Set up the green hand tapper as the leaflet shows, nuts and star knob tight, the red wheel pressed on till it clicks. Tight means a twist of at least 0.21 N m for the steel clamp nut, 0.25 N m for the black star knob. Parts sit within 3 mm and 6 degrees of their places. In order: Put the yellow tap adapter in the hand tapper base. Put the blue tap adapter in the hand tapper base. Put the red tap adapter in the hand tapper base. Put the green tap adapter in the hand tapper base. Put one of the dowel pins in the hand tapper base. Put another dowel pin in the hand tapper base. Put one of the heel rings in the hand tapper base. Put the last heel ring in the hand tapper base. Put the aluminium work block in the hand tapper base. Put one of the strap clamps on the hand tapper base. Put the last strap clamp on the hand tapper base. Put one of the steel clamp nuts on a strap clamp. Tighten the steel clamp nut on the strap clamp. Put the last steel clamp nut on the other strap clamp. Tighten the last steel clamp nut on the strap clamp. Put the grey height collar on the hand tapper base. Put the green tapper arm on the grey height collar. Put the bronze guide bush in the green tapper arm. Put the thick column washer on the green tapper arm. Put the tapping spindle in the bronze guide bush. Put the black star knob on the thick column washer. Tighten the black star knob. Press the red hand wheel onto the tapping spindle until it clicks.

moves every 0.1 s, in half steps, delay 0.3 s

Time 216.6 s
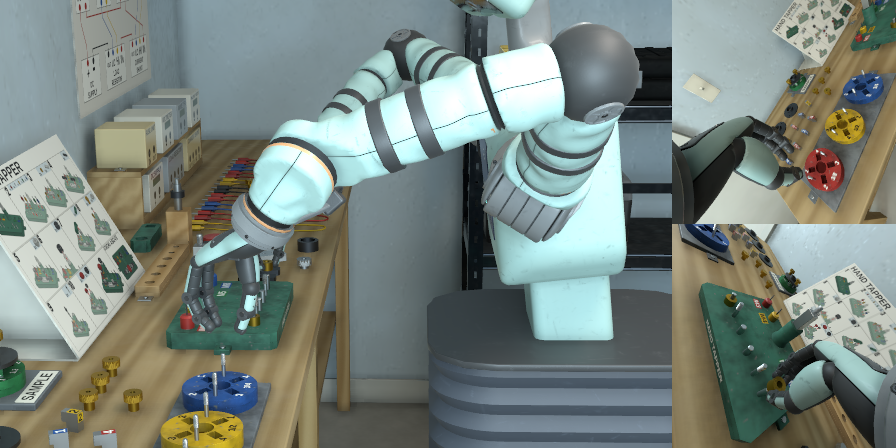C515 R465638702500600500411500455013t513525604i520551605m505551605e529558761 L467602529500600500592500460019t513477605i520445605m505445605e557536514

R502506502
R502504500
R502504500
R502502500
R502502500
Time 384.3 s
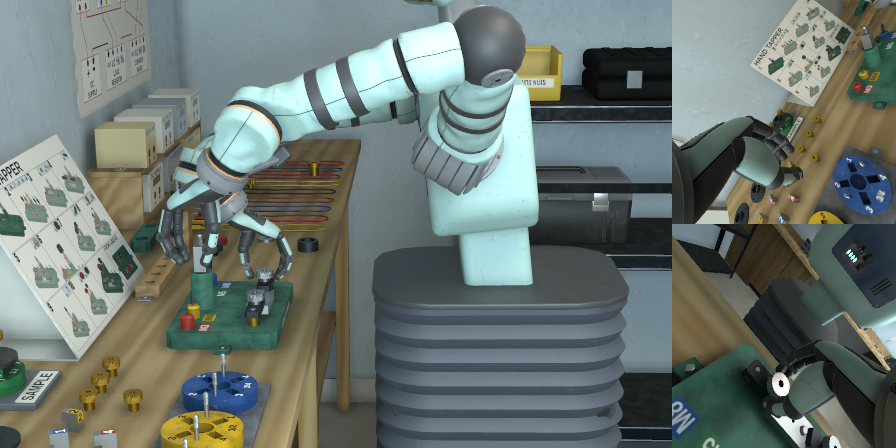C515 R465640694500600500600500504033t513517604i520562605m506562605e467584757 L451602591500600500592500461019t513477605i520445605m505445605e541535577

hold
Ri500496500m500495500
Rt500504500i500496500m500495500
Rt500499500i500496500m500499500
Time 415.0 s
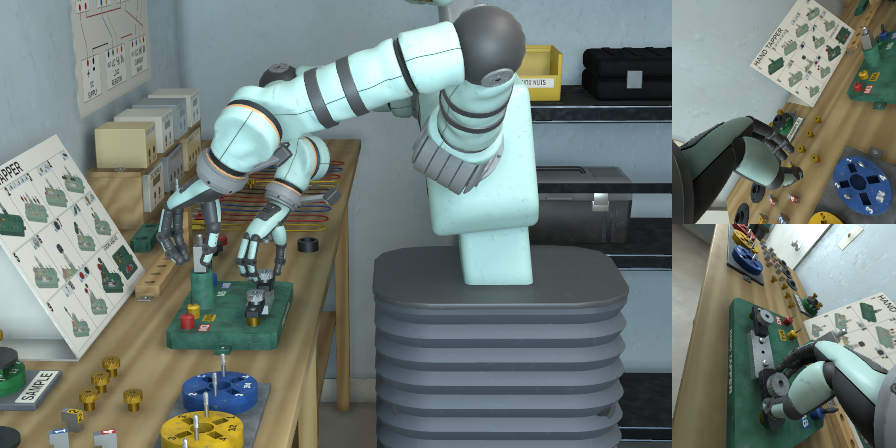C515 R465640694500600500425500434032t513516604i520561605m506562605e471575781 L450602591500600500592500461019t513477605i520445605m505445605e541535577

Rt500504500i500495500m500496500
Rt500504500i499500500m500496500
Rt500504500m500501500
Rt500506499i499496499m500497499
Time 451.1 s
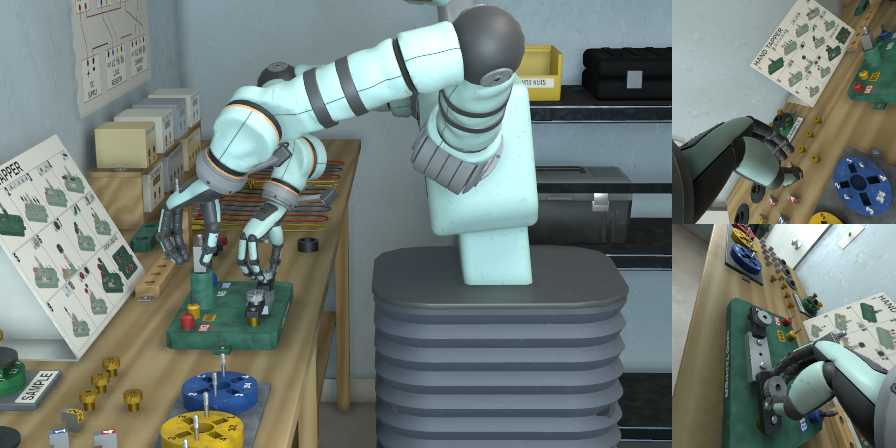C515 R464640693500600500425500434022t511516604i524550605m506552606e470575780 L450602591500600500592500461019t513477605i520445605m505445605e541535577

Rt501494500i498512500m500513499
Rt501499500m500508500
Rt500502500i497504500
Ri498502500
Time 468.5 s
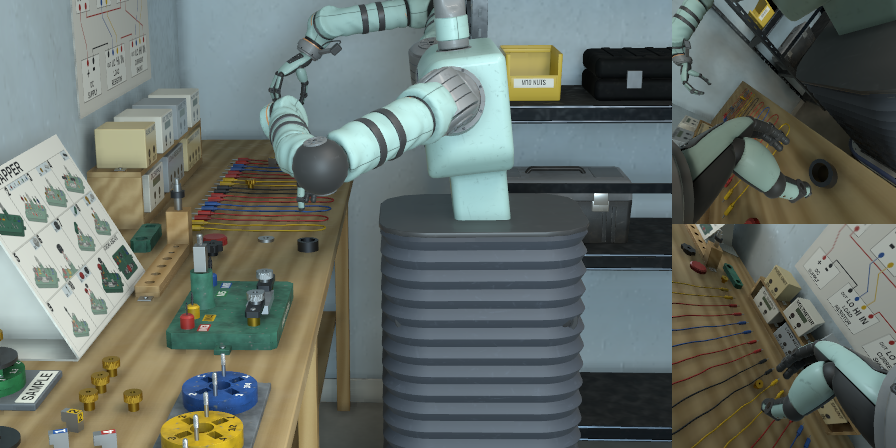C515 R467602917500600500404500471038t513514604i520565606m505565606e562551930 L480633783500600500478500402054t513494605i520428606m505428605e490596691

L500532498
L500520498
L500508498
hold
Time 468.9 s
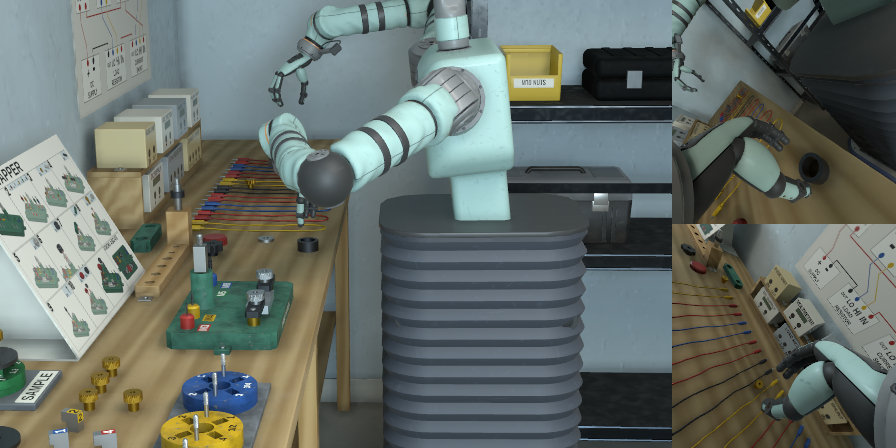C515 R467602917500600500404500471038t513514604i520565606m505565606e562551930 L479641783500600501477501403054t513494605i520428606m505428605e492601691

L502498498
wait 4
L506506499
L510516500
L508526501
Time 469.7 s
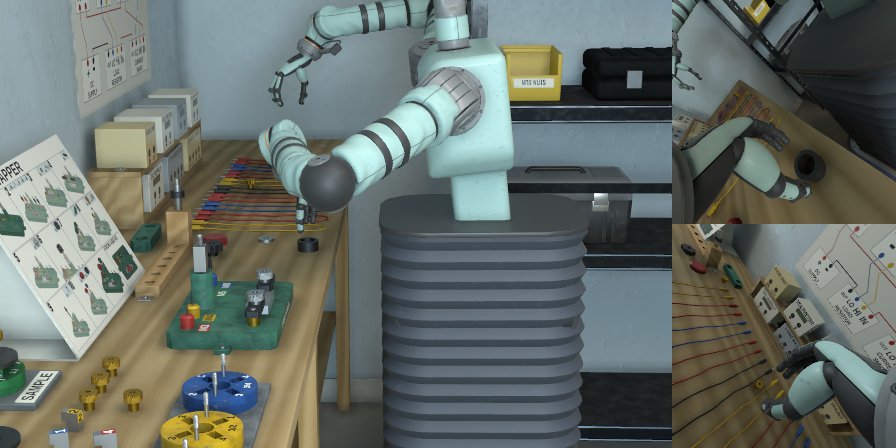C515 R467602917500600500404500471038t513514604i520565606m505565606e562551930 L479642783500600501477501403054t513494605i520428606m505428605e492602691

L506530501500502500500
L504528499
L500522498
L502514498
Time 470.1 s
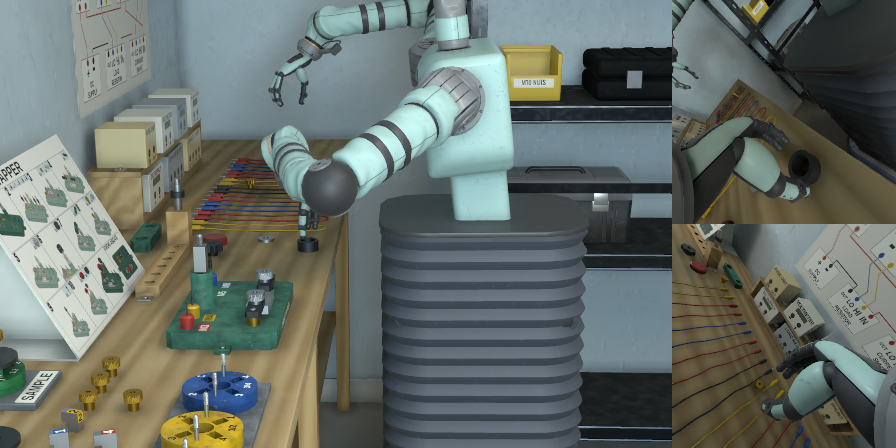C515 R467602917500600500404500471038t513514604i520565606m505565606e562551930 L480647784500600501477501403054t513494605i520428606m505428605e494606692

L502508498
L500504498
hold
L502498498
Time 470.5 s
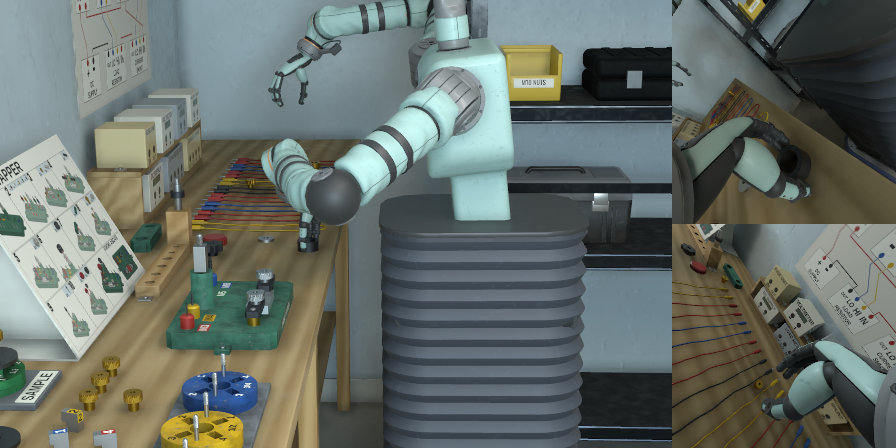C515 R467602917500600500404500471038t513514604i520565606m505565606e562551930 L481652784500600500476500403054t513494605i520428606m505428605e495608692

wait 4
Lt500496500i500504500m500505500
hold
Lt500496500i500504500m500505500
Lt500496500i500505500m500505500
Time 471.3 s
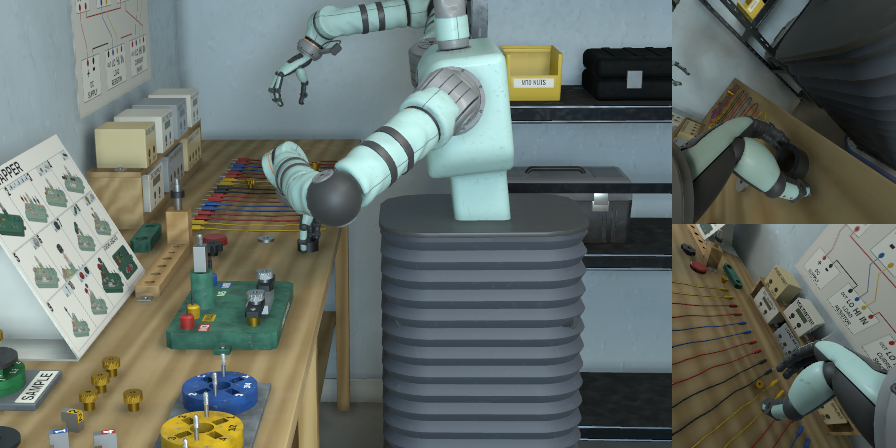C515 R467602917500600500404500471038t513514604i520565606m505565606e562551930 L481653784500600500476500403053t513494605i520428606m505428605e495608692

Lt500496500i500505500m500505500
Li500505500m500505500
Lt499496500i500505500m500505500
Lt499496500i500505500m500501500
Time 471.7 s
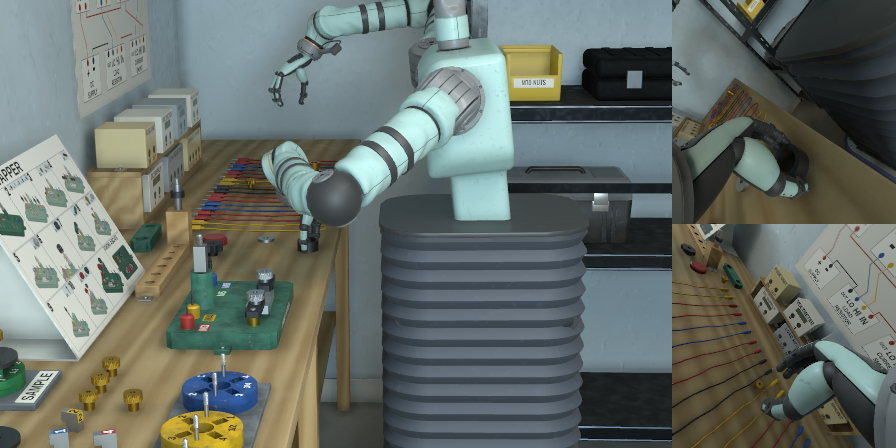C515 R467602917500600500404500471038t513514604i520565606m505565606e562551930 L481653784500600500476500403042t513489605i520434606m505435606e495608692

Lt499500500i500506500
Lt500494499i500502499m500503499
Lt501488498i500505499m500507498
Lt502487498
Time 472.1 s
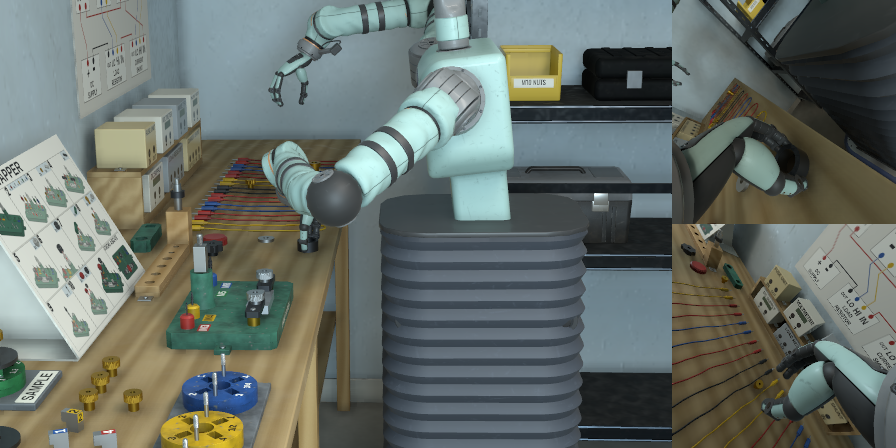C515 R467602917500600500404500471038t513514604i520565606m505565606e562551930 L481653784500600500476500403038t513488605i520438606m505437606e495608692

Li499505499
Lt501487498i499507499m500507498
hold
hold
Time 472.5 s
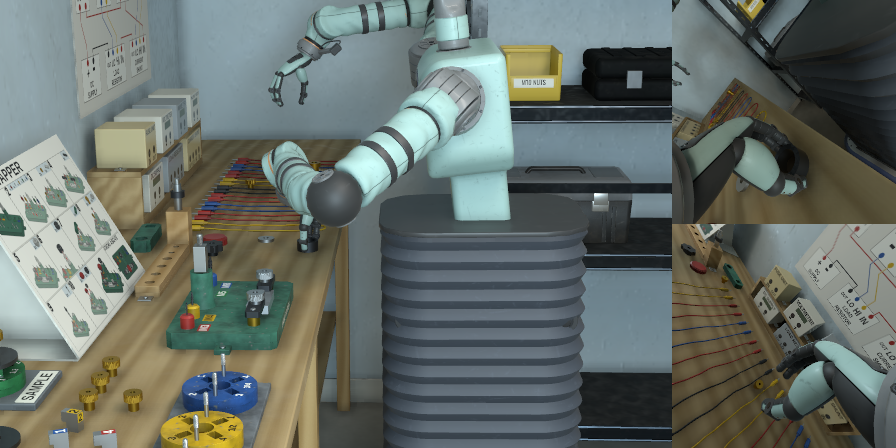C515 R467602917500600500404500471038t513514604i520565606m505565606e562551930 L481653783500600500476500403036t513486605i520438605m505438605e495608692

L502486498
L500474498
L499464494500496500500
L497456485500490500500
L485452461500482500500t501486497m500507498
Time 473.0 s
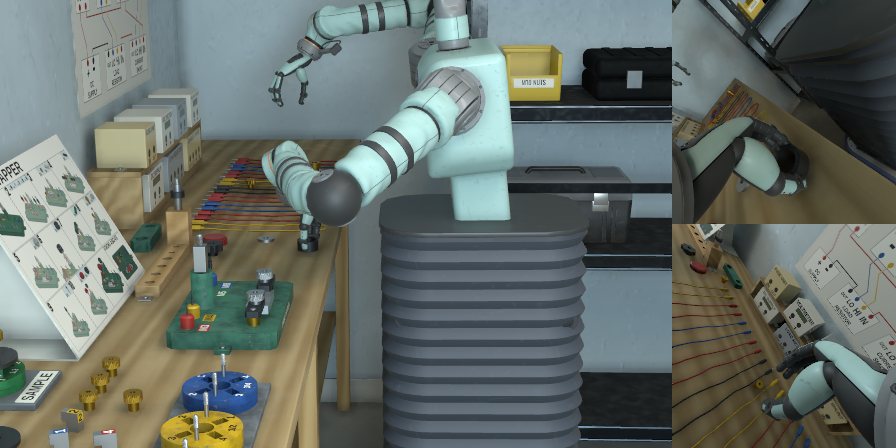C515 R467602917500600500404500471038t513514604i520565606m505565606e562551930 L481651783500600500476500403036t513487605i520439606m505438605e494607692

L476452434500472500500t501484497i499508498m500508498
L469456417500466500500t501482497i499509498m500509498
L464460408500464500500
L463464406500464500500
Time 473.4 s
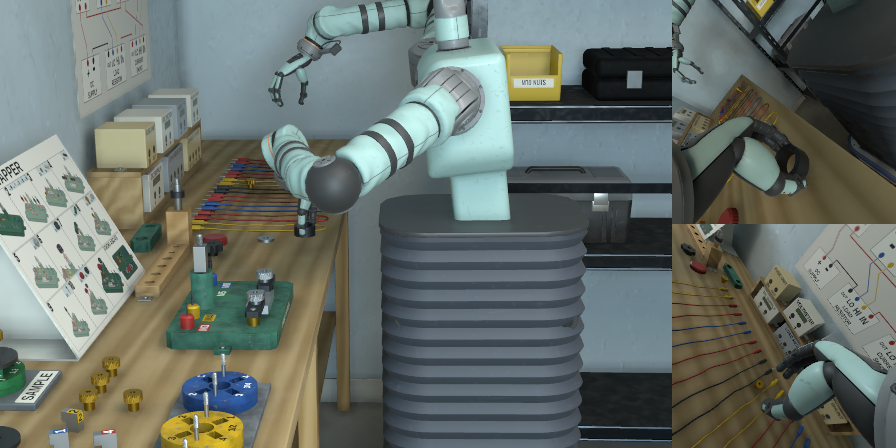C515 R467602917500600500404500470038t513514604i520565606m505565606e562551930 L478642777500600500487500401035t513486604i520439606m505438605e499597684

L461466405500464500500
L461466405498464500500
L461466405498464500500
L462466408500462500500
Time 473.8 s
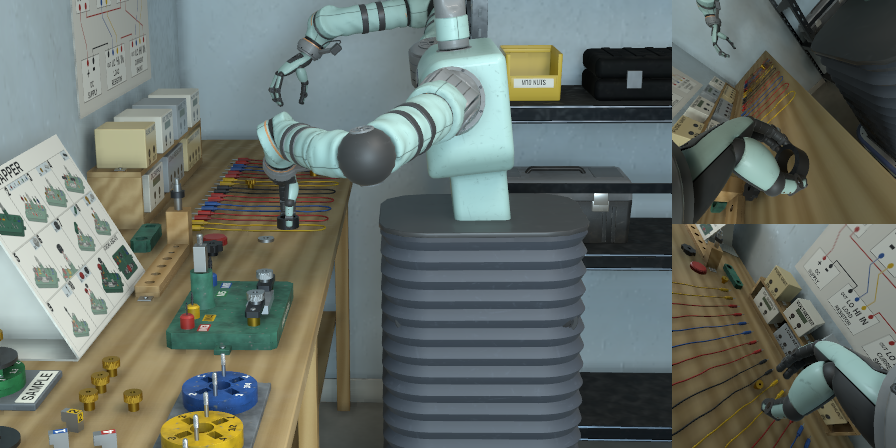C515 R467602916500600500404500471038t513514604i520565606m505565606e562551930 L470633757500600501515501401035t513486605i520439605m505439606e514582672

L463466406500462500500
L463466406498464500500
L463466406498464502500
L463464406500464502500
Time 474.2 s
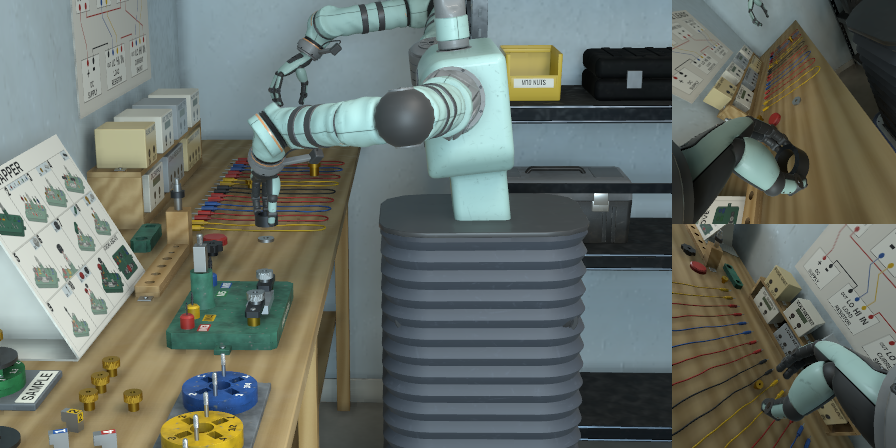C515 R467602916500600500404500470038t513514604i520565606m505565606e562551930 L461626736500600501543501410035t513486605i520439605m505439606e526566669

L462464408500464500500
L462466408498462500500
L463466406498462500500
L464468408500464500500
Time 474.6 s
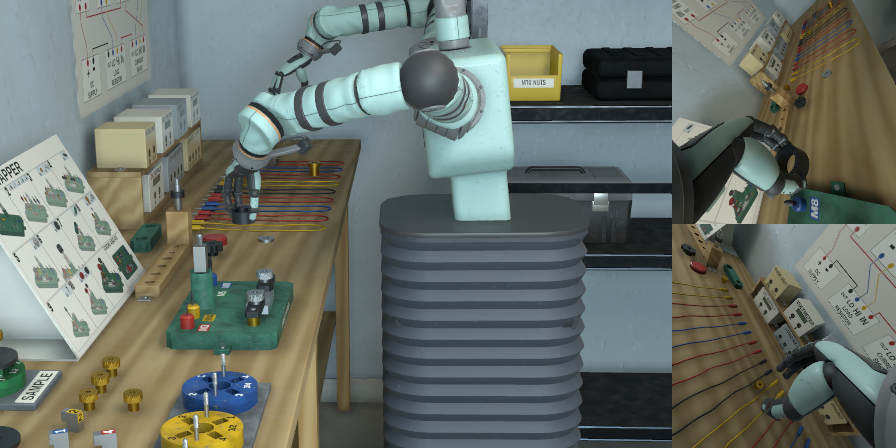C515 R467602916500600500404500471038t513514604i520565606m505565606e561551930 L453619714500600501566501425035t513486605i520439605m505439606e533555670

L465474412500466502500
L471486425498472502500
L478496443498478500500
L486506465498486500500t502483496m500509497
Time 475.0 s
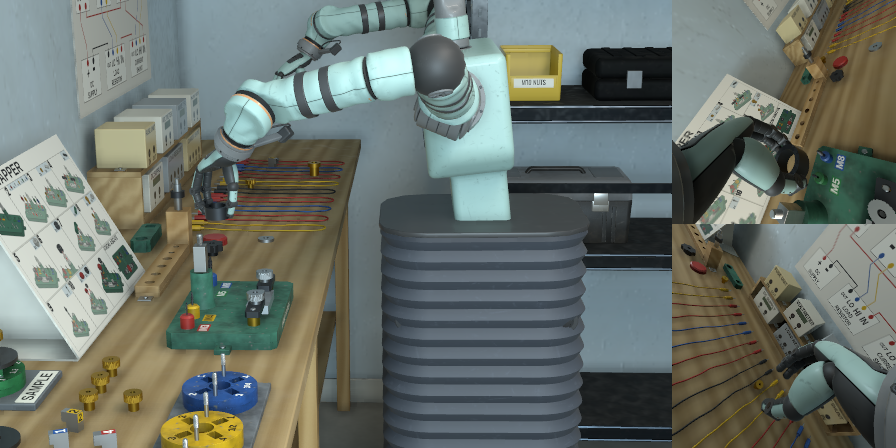C515 R467602916500600500404500471038t513514604i520565606m505565606e561551930 L444612693500600501585501447035t513486605i520439605m505439606e534553671

L495512485498494500500
L501508494
hold
hold
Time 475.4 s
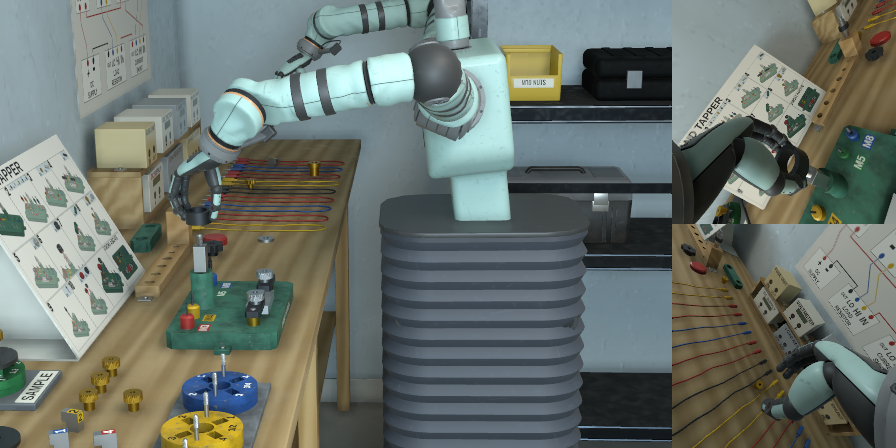C515 R467602916500600500404500471038t513514604i520565606m505565606e561551930 L440613682500600501591500460035t513486605i520439605m505439606e532556670

hold
hold
hold
hold
hold
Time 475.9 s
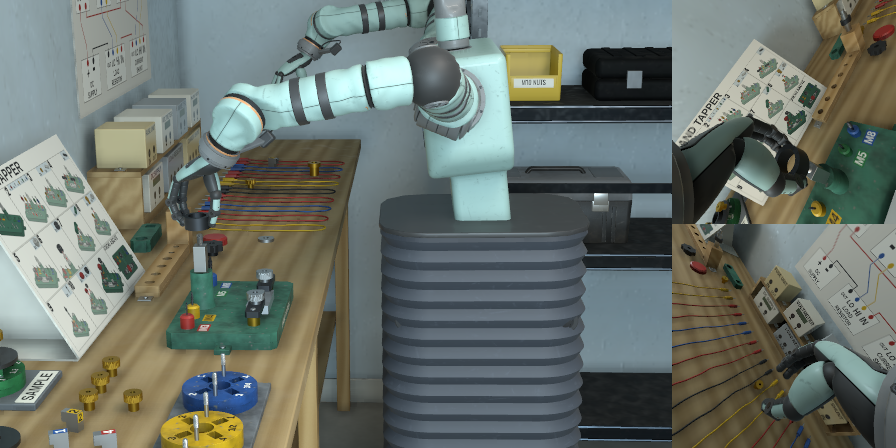C515 R467602916500600500404500471038t513514604i520565606m505565606e562551930 L440614681500600500592500460035t514486604i520439605m506439605e532556670

hold
L504496503
hold
L502496502
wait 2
L506506501500500502500
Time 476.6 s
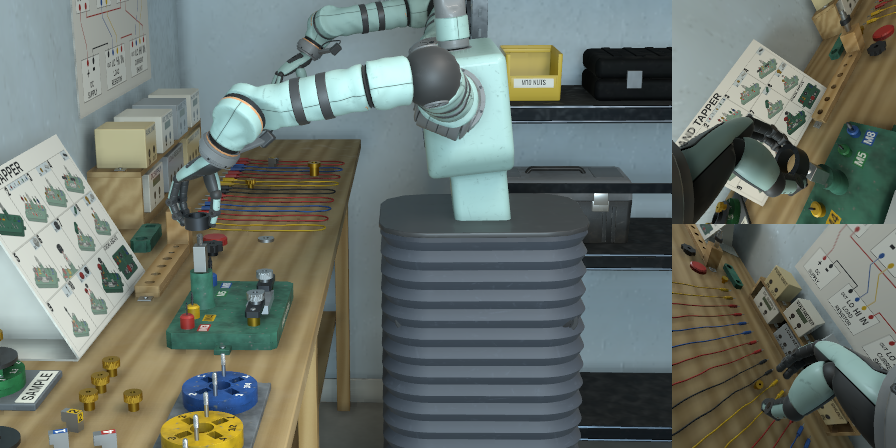C515 R467602916500600500404500471038t513514604i520565606m505565606e562551930 L440613682500600500592500460035t514486604i520439605m506439605e532557670

L508514501
L506518501
L504518501
L502516500
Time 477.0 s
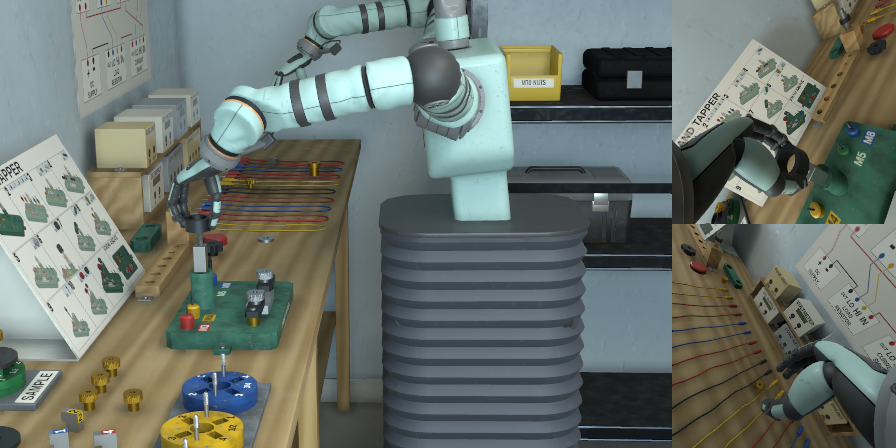C515 R467602916500600500404500471038t513514604i520565606m505565606e561551930 L440615682499600500592501460035t514486604i520439605m506439605e532556670

L502512500
L502506498
L502502500
L502502500
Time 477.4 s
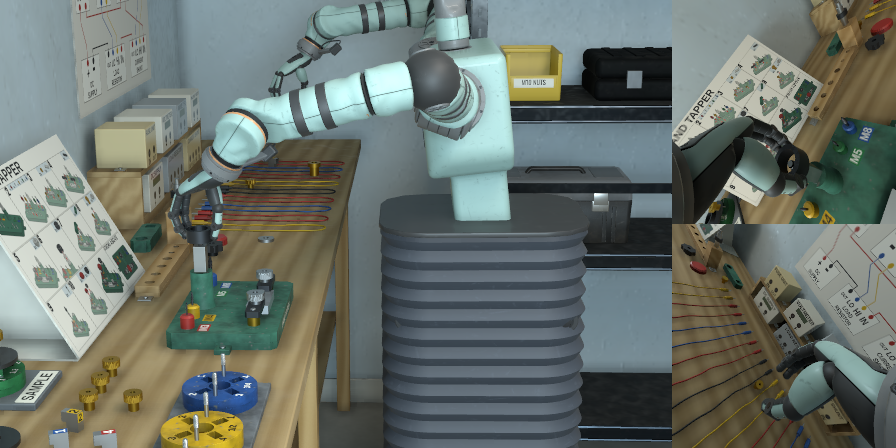C515 R467602916500600500404500471038t513514604i520565606m505565606e561551930 L440620682499600500592501460035t514486604i520439605m506439605e532558670

L502502500
L502502500
L502502500
hold
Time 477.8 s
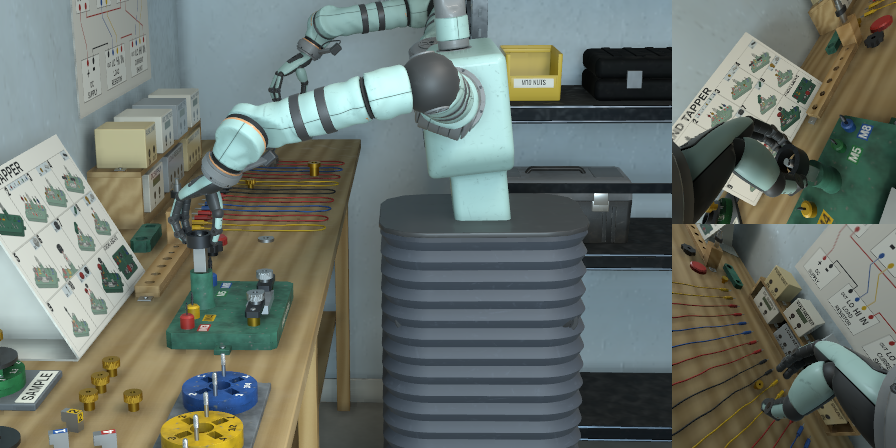C515 R467602916500600500404500471038t513514604i520565606m505565606e562551930 L440621682499600500592501460035t514486604i520439605m506439605e531559669

hold
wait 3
L504506501
L504516501
L502522500
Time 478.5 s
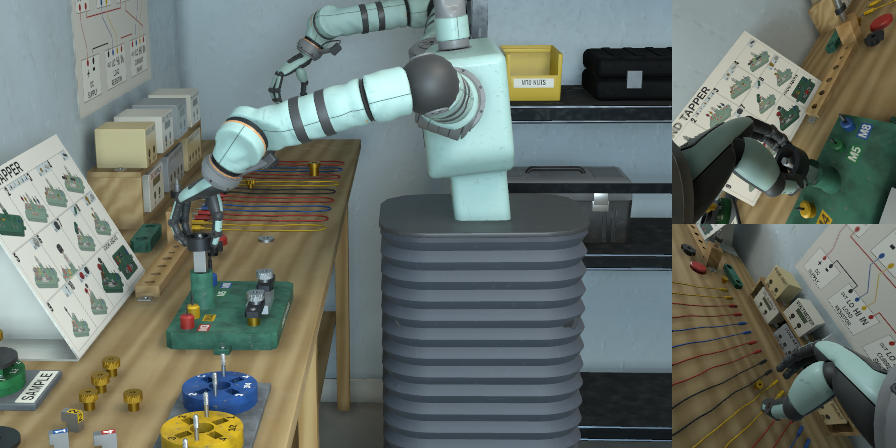C515 R467602916500600500404500471038t513514604i520565606m505565606e561551930 L440622682499600500592501460035t514486604i520439605m506439605e531559669

L502522500
L502522500
L504520501
L504514501
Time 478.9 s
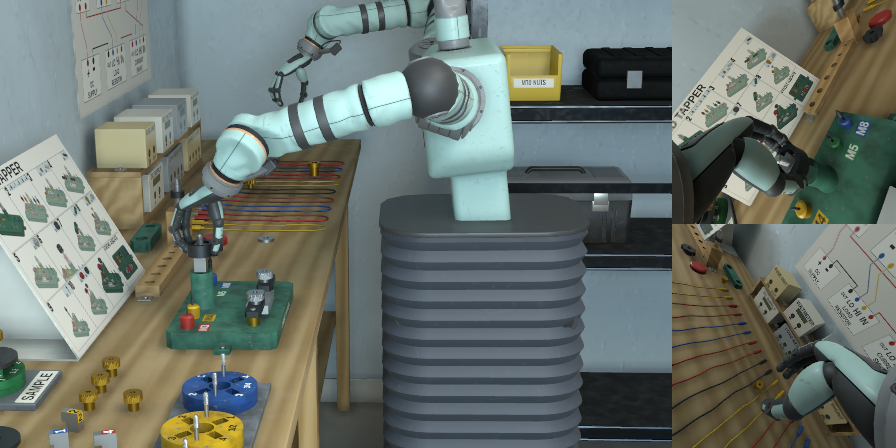C515 R467602916500600500404500471038t513514604i520565606m505565606e561551930 L440626682499600500592501460035t514486604i520439605m506439605e531562669

L502508500
hold
hold
hold
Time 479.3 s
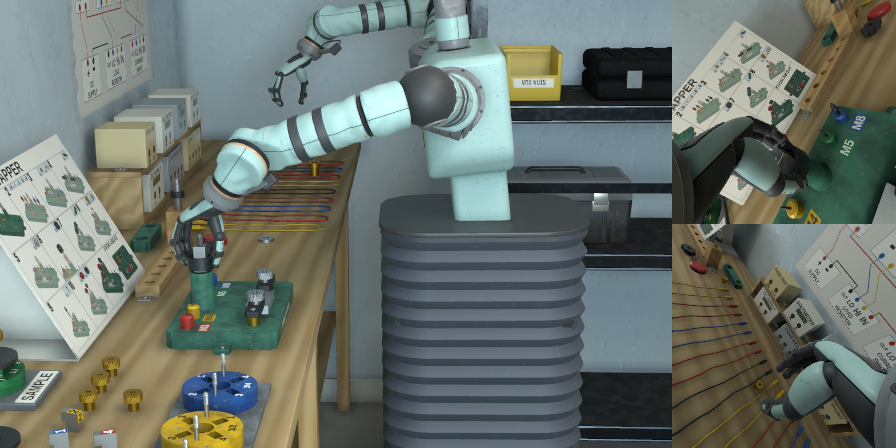C515 R467602916500600500404500471038t513514604i520565606m505565606e562551930 L440631682499600500592501460035t514486604i520439605m506439605e530564668

Lt501491499i499504499m500504499
Lt501500500i500501500m500501500
Lt500501500i500499500m500499500
Lt500501500i500498500m500498500
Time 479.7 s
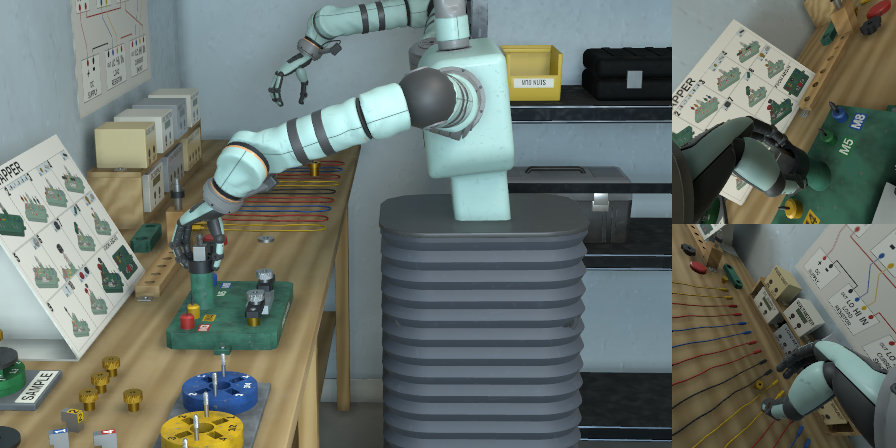C515 R467602916500600500404500471038t513514604i520565606m505565606e562551930 L440631682499600500592501460035t514487604i520439605m506439605e530564668

Lt500501500i500497500m500497500
Lt500502500i500497500m500497500
L502498500t499507500i500492500m500492500
Lt499505500
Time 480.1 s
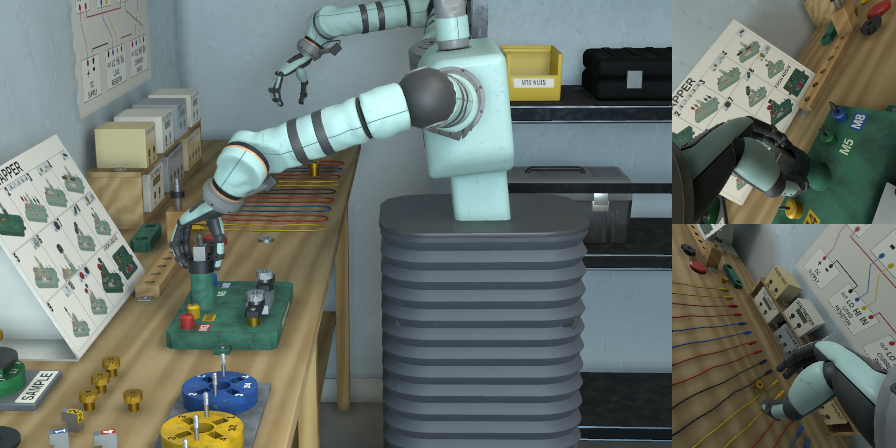C515 R467602916500600500404500471038t513514604i520565606m505565606e562551930 L440631682499600500592501460040t514489604i520437605m506437606e530564668

Lt499502500
hold
hold
hold
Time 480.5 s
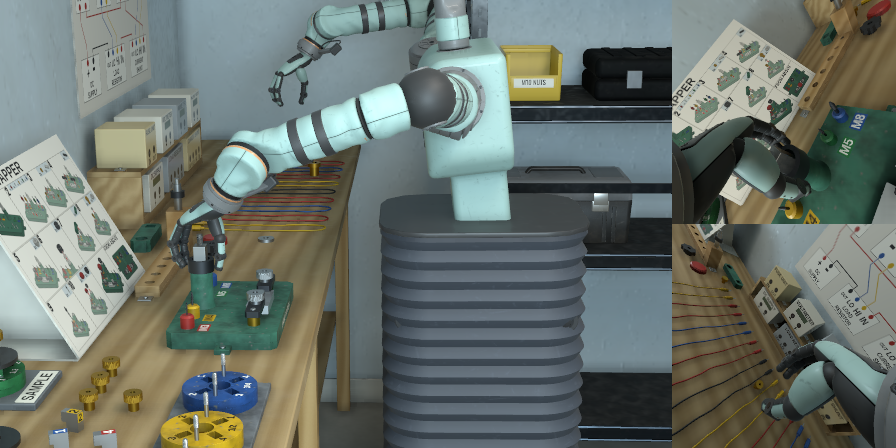C515 R467602916500600500404500471038t513514604i520565606m505565606e561551930 L440632682499600500592501460052t513494604i520429605m506429606e530564668

L502484498t500501500i500498500m500499500
L502468500
L500456510498498500500m500499500
L495448526500494500500
L484450552500494500500
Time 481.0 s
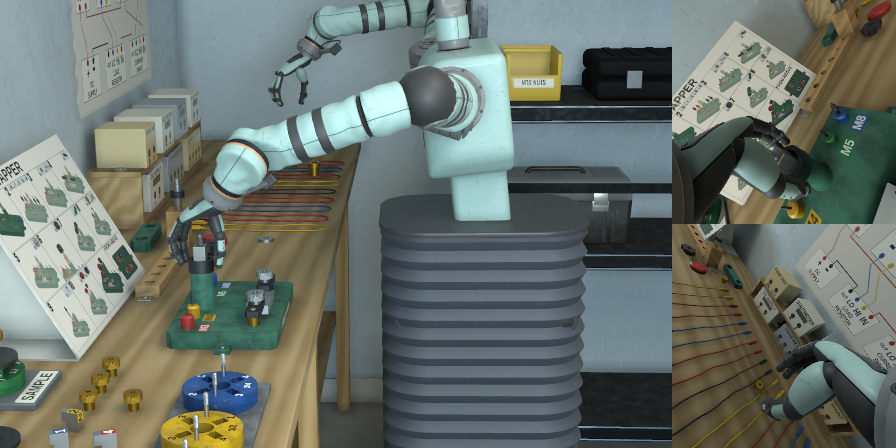C515 R467602916500600500404500471038t513514604i520565606m505565606e561551930 L440628682499600500592501460053t513494605i520428605m506428606e531563669

L476458577500494500500
L471470592500492500500
L468482598500492500500
L467488600502492500500
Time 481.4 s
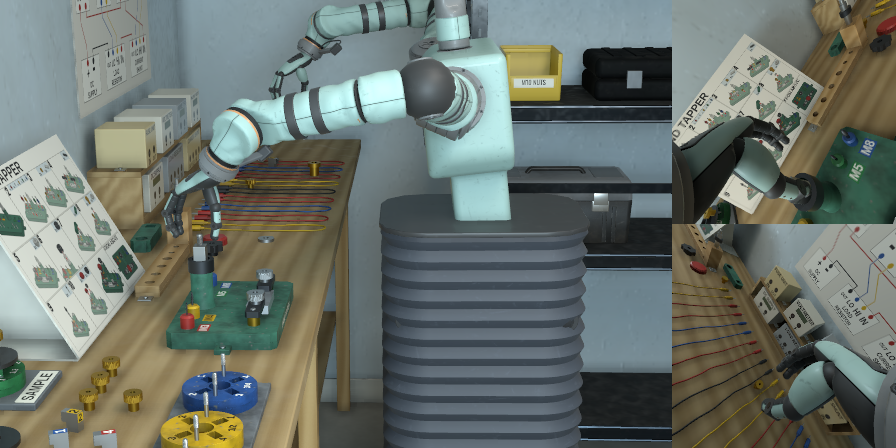C515 R468602916500600500404500471038t513514604i520565606m505565606e561551930 L437619693500600499593500464054t513494605i520427605m506428606e528563669

L467488600502492500500
L469490600500492502500
L469490600500492502500
L469490600502494500500
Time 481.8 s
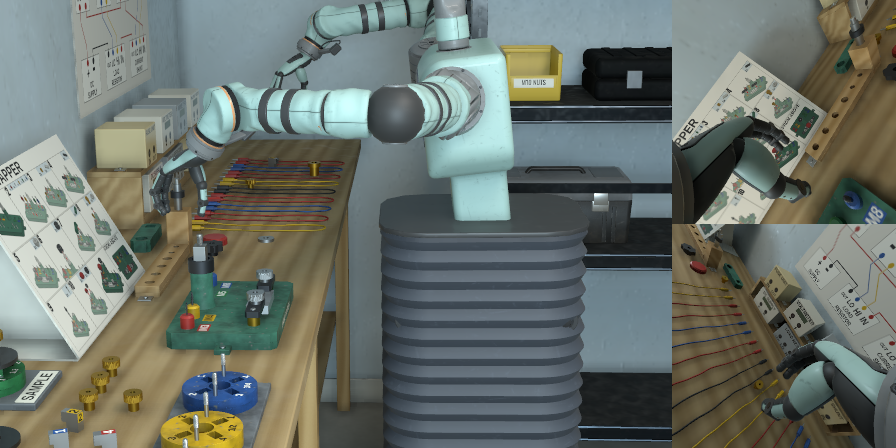C515 R467602916500600500404500471038t513514604i520565606m505565606e561551930 L428616715500600499595500470054t513494605i520427605m506428606e515573672

L469490600502494500500
L469490600502492502500
L469490600500492502500
L470490598500492500500
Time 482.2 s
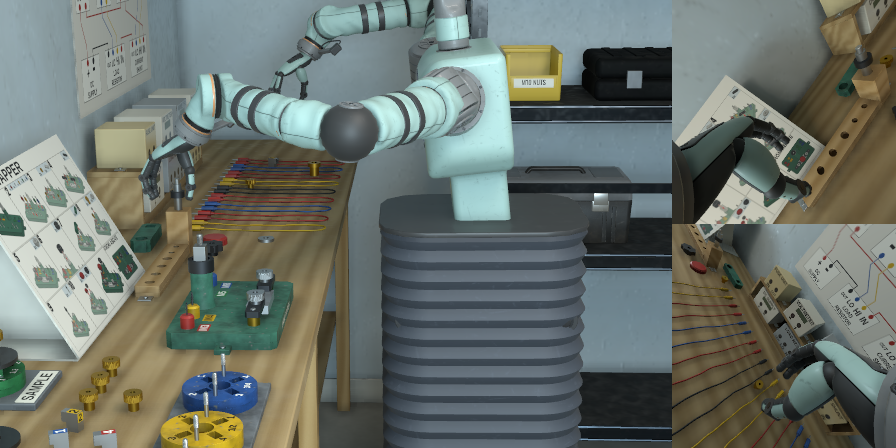C515 R467602916500600500404500471038t513514604i520565606m505565606e562551930 L420614737500600499597499475054t513494605i520427605m506428606e497580682

L470490598502494500500
L470492598502494502500
L470492598500492502500
L468492598500492502500
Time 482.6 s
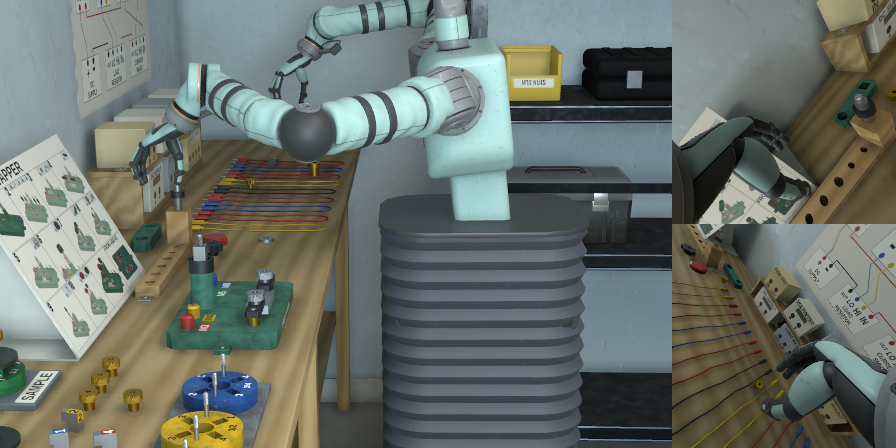C515 R467602917500600500404500471038t513514604i520565606m505565606e562551930 L412613760500600500598499481054t513494605i520427605m506428606e481582698

L468496596502492500500
L470506594502492500500
L471522590502494502500
L477550571502494502500
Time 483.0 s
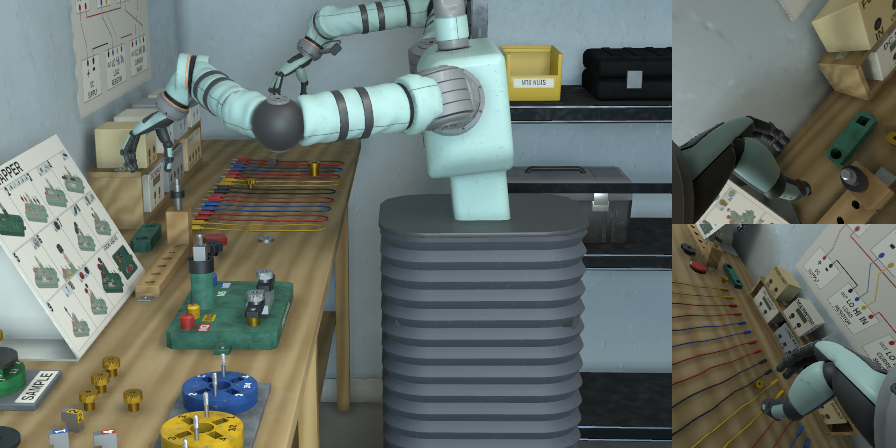C515 R467602917500600500404500471038t513514604i520565606m505565606e562551930 L404612782501600499599499487054t513494605i520427605m506428606e470581720

L485576548502492502500
L494588523502492502500
L500590502502494500500
L501578494502494500500
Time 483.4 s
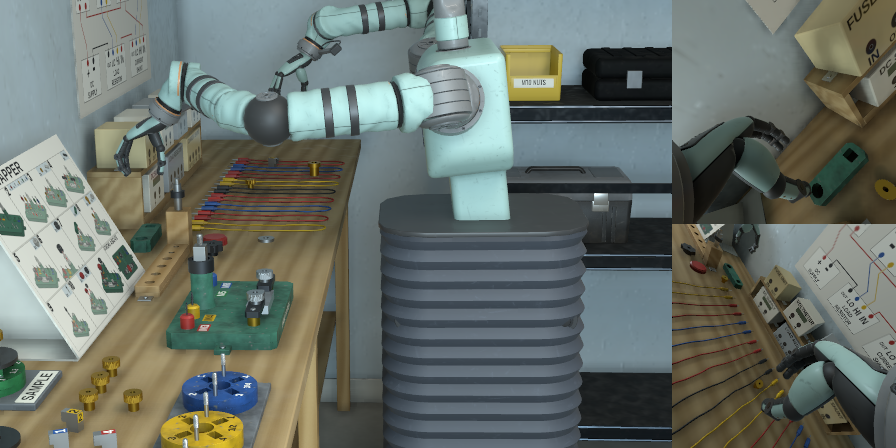C515 R467602917500600500404500471038t513514604i520565606m505565606e562551930 L398622799501600499600499493054t513494605i520427605m506428606e467585738

L503560496
L503540496
L503524496500498500500
hold
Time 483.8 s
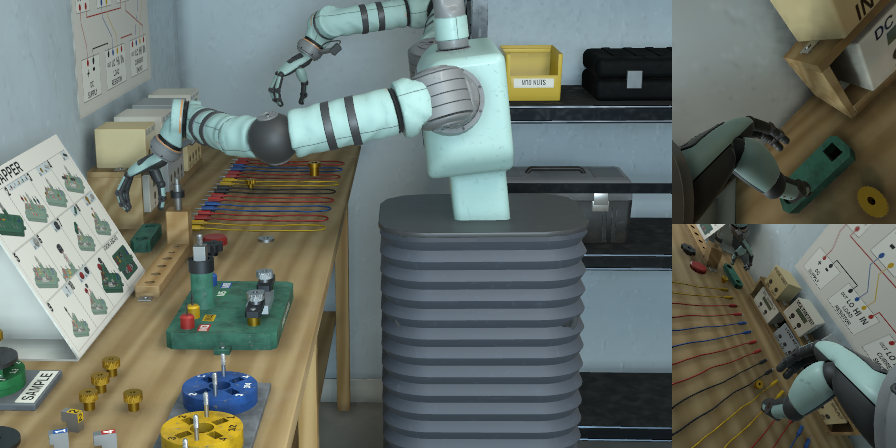C515 R467602916500600500404500471038t513514604i520565606m505565606e562551930 L397640800500600500600500497054t513494605i520427605m506428606e469593741

L502500498
hold
hold
L503496496
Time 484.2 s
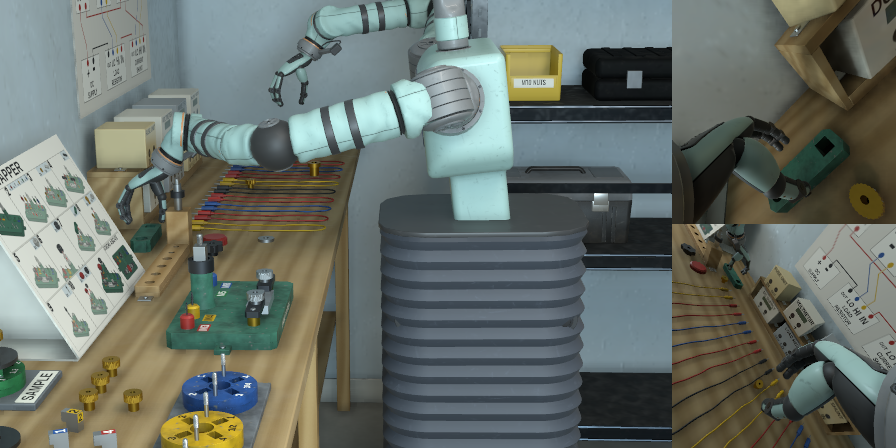C515 R467602917500600500404500471038t513514604i520565606m505565606e562551930 L397643800501600500600499498054t513494605i520427605m506428606e469595742

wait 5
L501496496
hold
L503496496
hold
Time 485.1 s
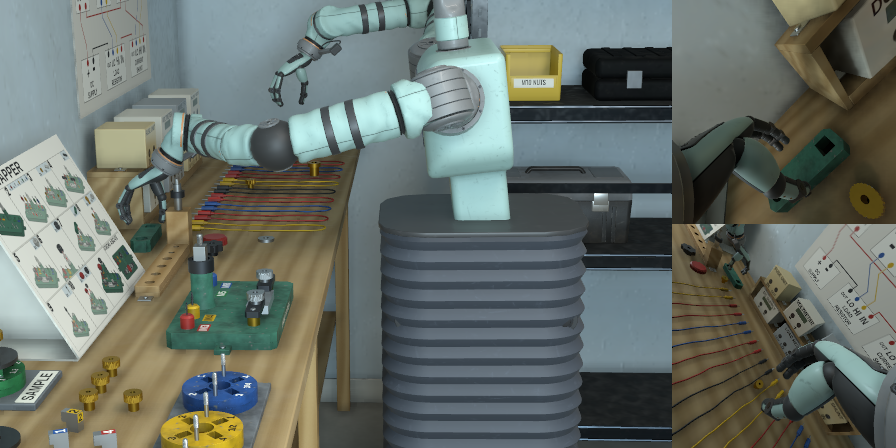C515 R467602917500600500404500471038t513514604i520565606m505565606e562551930 L397643800501600500600499498054t513494605i520427605m506428606e469595741

hold
L503510496
L503524494
L503530494500502502500e504510503
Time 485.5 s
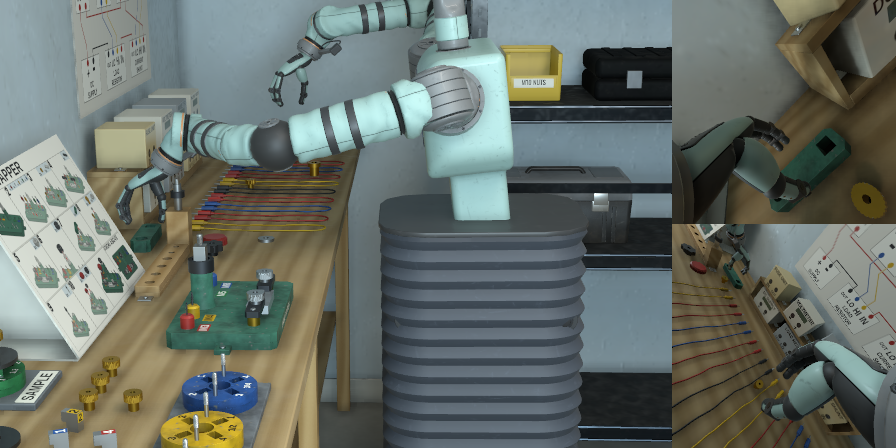C515 R467602917500600500404500471038t513514604i520565606m505565606e562551930 L397643799501600500600499498054t513494605i520427605m506428606e469595741

L503530496e503508505
L501522496
L502514498
L502506498
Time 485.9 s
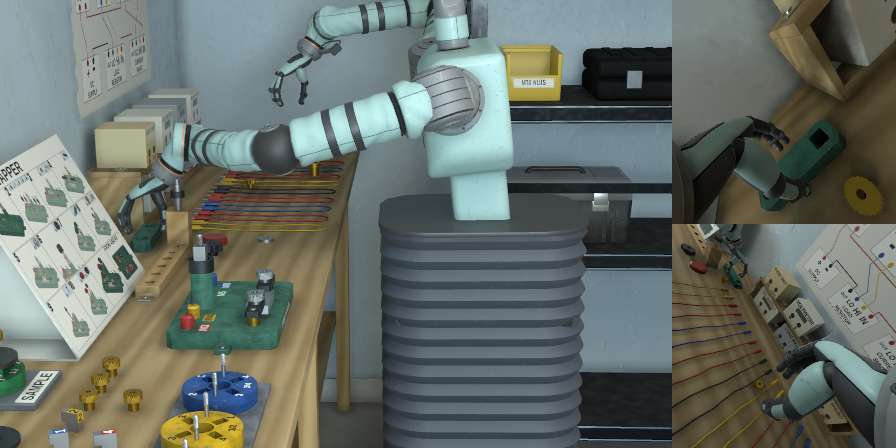C515 R467602917500600500404500471038t513514604i520565606m505565606e562551930 L398650799500600499600500497054t513494605i520427605m506428606e470597741

hold
hold
hold
hold
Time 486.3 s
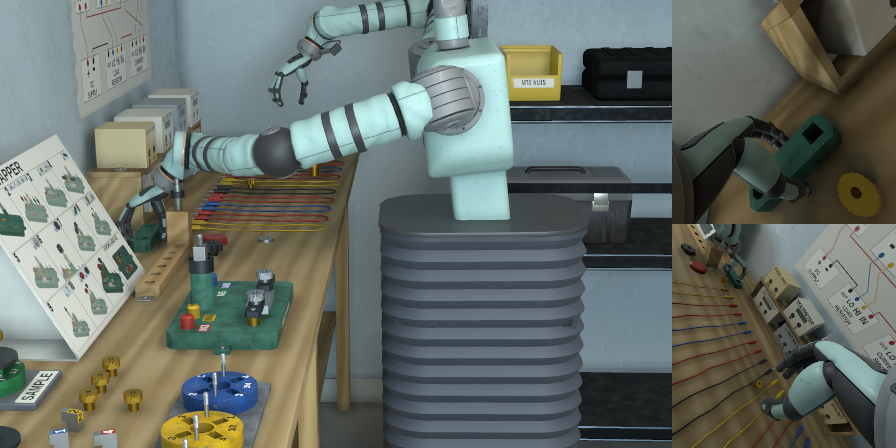C515 R467602917500600500404500471038t513514604i520565606m505565606e562551930 L397652799500600499600500497054t513494605i520427605m506428606e470599742

hold
hold
L504496499
L506496501
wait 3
Lt500495500i500505500m500505500
hold
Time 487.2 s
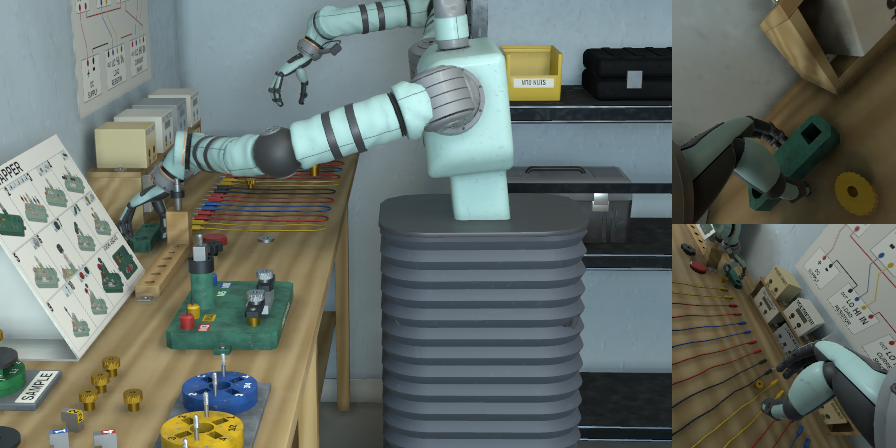C515 R467602917500600500404500471038t513514604i520565606m505565606e562551930 L398652799500600499600500497054t513494605i520427605m506428606e470599742

Lt500495500m500505500
Lt500495500i500505500m500505500
Li500505500m500506500
Lt500496500i500505500m500506500
Lt499496500i500506500m500503500
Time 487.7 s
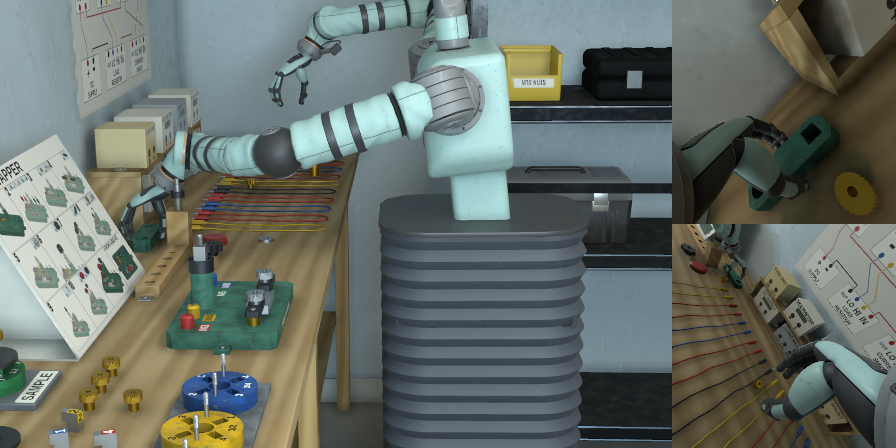C515 R467602917500600500404500471038t513514604i520565606m505565606e562551930 L398652799500600499600500497043t513489605i520433605m506433606e470599742

Lt499500500i500501500
Lt500491499i499504499m500505498
Lt501482496i499508498m499510497
Lt502475493i498512497m499513495
Lt502476494m499512496
Lt502475494i499513498m500514496
hold
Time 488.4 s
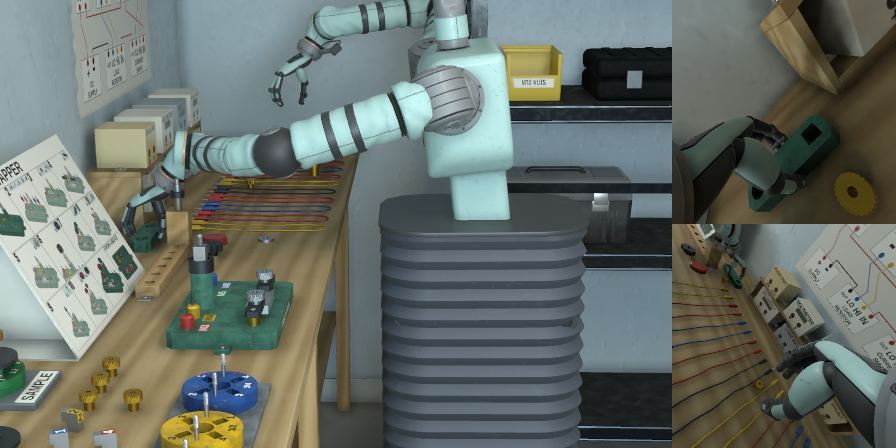C515 R467602917500600500404500471038t513514604i520565606m505565606e562551930 L398652799500600500600500497035t513485604i520438605m505438605e470599742

Lt502475493m500513496
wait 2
L502486498
L502474498
L502464498502498500500
L503452496502496500500
L503432496500488500500
